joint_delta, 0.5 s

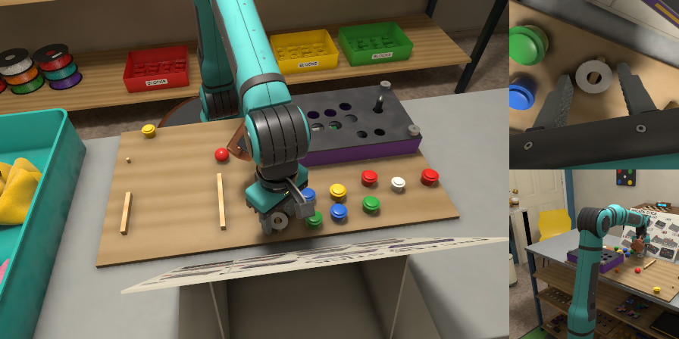R joints 11 12 98 0 70 154, 744 -128 31, 0 0 -100, 26 -97 0, 51. Camera 1074 -308 610, -61 25 -75, 45 89 -6

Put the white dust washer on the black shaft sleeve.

R497498495496509469475
